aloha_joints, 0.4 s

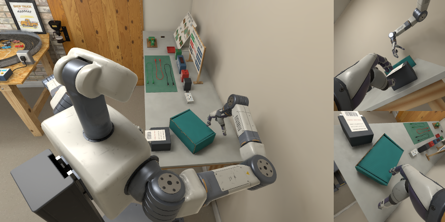R joints 72 30 -70 76 84 -80 -34, 606 -133 159, -7 -28 -96, 23 93 -29, 96, tips 15 -10 123, 24 105 125, 6 104 126, -10 40 66, -22 39 60. L joints 37 74 -114 121 -112 -60 148, 320 176 80, 62 -56 -54, -41 36 -84, 26, tips 15 -26 125, 23 -67 125, 6 -67 125, -10 -41 66, -21 -39 60. Torso joints 780. Base. Camera -76 -330 915, 55 44 -71, 67 -74 5
[0.653, 1.292, -1.991, 2.105, -1.958, -1.055, 2.587, 0.27, 0.015, -0.026, 0.125, 0.023, -0.067, 0.125, 0.006, -0.067, 0.125, -0.010, -0.041, 0.066, -0.021, -0.039, 0.060, 1.264, 0.526, -1.223, 1.325, 1.470, -1.391, -0.598, 1.00, 0.015, -0.010, 0.123, 0.024, 0.105, 0.125, 0.006, 0.104, 0.126, -0.010, 0.040, 0.066, -0.022, 0.039, 0.060, 0.780, 0.000, 0.000, 0.000]

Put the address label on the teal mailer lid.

[0.657, 1.283, -1.985, 2.105, -1.947, -1.046, 2.583, 0.27, 0.015, -0.026, 0.124, 0.023, -0.067, 0.125, 0.006, -0.067, 0.125, -0.010, -0.041, 0.065, -0.021, -0.039, 0.060, 1.268, 0.519, -1.226, 1.318, 1.468, -1.399, -0.616, 1.00, 0.015, -0.010, 0.124, 0.024, 0.105, 0.125, 0.006, 0.105, 0.126, -0.010, 0.041, 0.066, -0.021, 0.039, 0.060, 0.780, 0.000, 0.000, 0.000]
